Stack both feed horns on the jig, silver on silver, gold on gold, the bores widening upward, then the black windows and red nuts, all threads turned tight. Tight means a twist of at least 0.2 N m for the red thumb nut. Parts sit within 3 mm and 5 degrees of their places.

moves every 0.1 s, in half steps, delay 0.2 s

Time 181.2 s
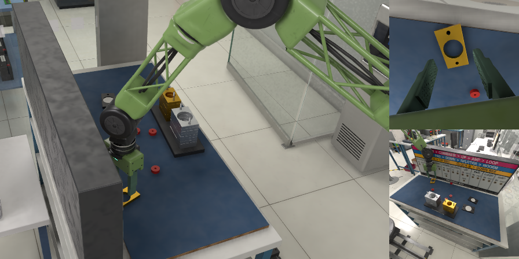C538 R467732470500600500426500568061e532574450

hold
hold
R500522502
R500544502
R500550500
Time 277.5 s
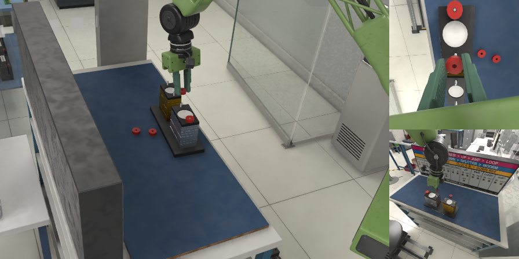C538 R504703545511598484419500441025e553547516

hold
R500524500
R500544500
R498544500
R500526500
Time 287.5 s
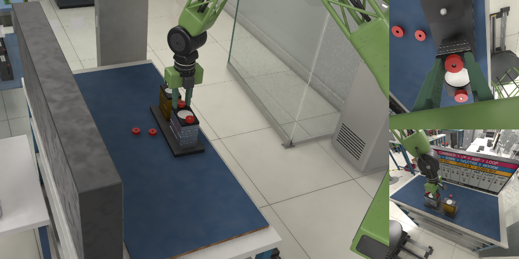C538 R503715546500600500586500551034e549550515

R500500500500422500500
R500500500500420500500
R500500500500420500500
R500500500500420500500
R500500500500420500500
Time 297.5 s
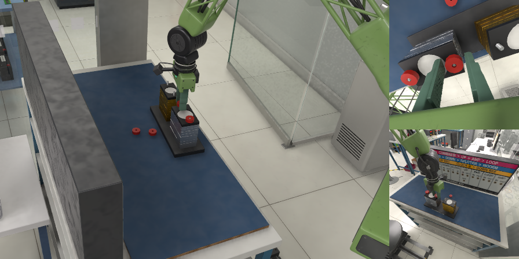C538 R503715546500600500467500594034e549550515

R500500500500422500500
R500500500500422500500
R500500500500420500500
R500500500500420500500
R500500500500420500500
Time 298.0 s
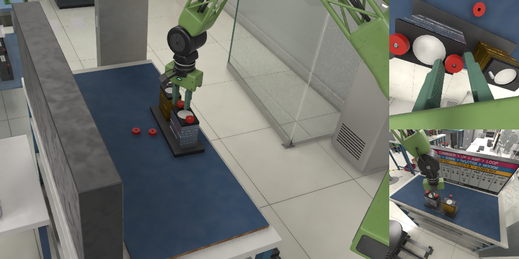C538 R503715546500600500411500546034e549550515

R500500500500420500500
R500500500500420502500
R500500500500420502500
R500500500502420500500
R500500500502426500500
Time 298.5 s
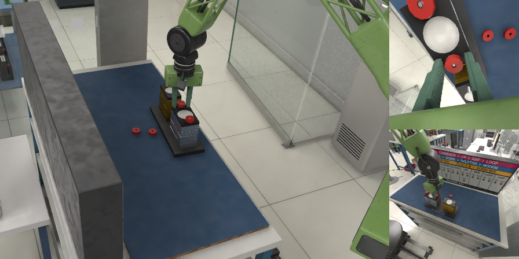C538 R503715546500600500404500472034e549550515

R500500500500454500500
hold
hold
R500500500500500500466
hold
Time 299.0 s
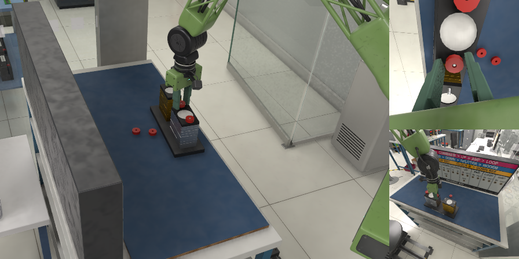C538 R503715547500600500430500429034e549550515

hold
hold
hold
hold
hold
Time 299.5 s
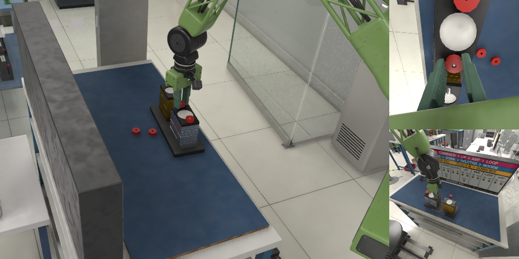C538 R503715546500600500430500429025e549550515

hold
R500500500500534500500
R500500500500568500500
R500500500500580500500
R500500500500580500500
R500500500500580500500
R500500500500580500500
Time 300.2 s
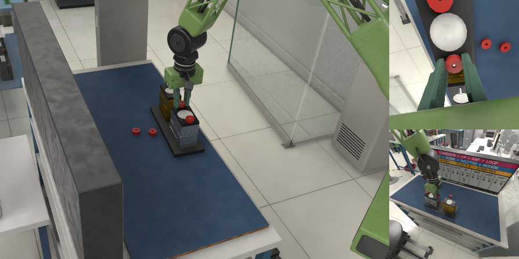C538 R503715546500600500407500462025e549550515

R500500500500580500500
R500500500500580500500
R500500500500580500500
R500500500500580500500
R500500500500580500500
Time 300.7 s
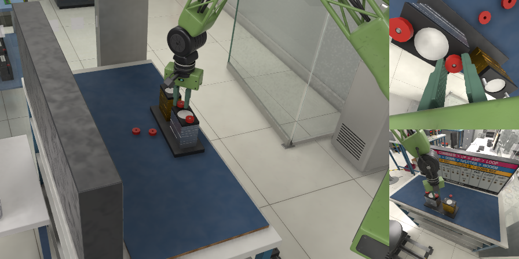C538 R503715546500600500407500536025e549550515

R500500500500580500500
R500500500500580500500
R500500500500580502500
R500500500500580502500
R500500500500580500500
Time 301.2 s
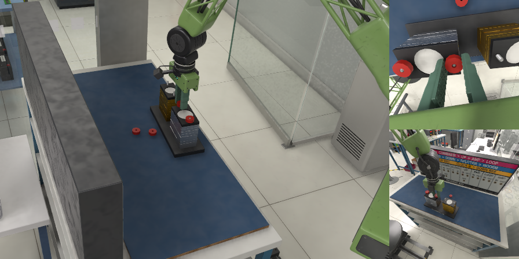C538 R503715546500600500451500587025e549550515

R500500500500578500500
R500500500500578500500
R500500500498580500500
R500500500498580500500
R500500500500580500500
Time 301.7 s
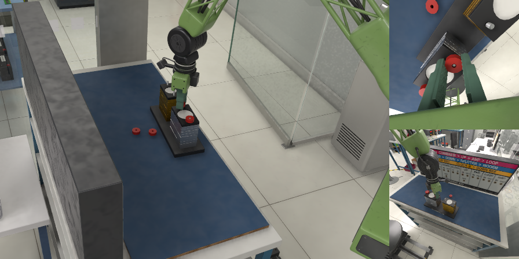C538 R503716546500600500531500595024e549550515

R500500500500580500500
R500500500500580500500
R500500500500580500500
R500500500500580500500
R500500500500580500500
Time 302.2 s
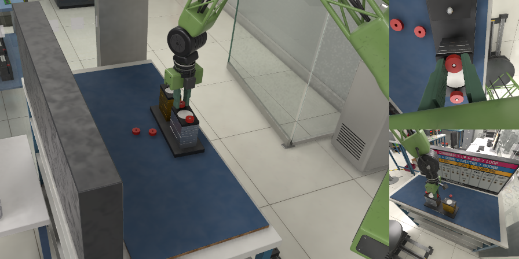C538 R503716546500600500584500554024e549550515

R500500500500580500500
R500500500500580500500
R500500500500580500500
R500500500500580500500
R500500500500580500500
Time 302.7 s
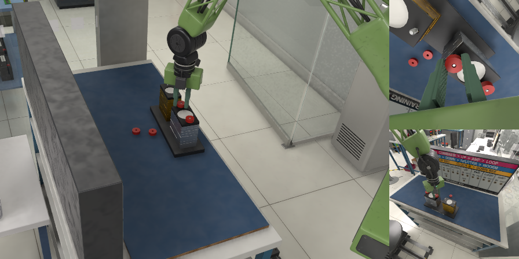C538 R503716546500600500598500481024e549550515

R500500500500580500500
R500500500500580502500
R500500500500580502500
R500500500500580500500
R500500500500580500500
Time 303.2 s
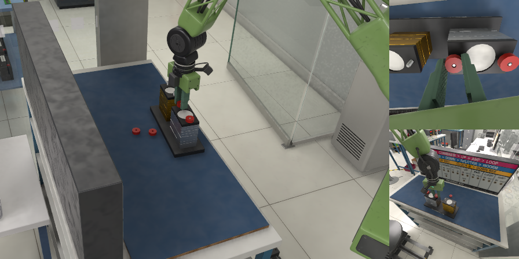C538 R503716546500600500558500419024e549550515

R500500500500580500500
R500500500500580500500
R500500500500574500510
R500500500500546500500
hold
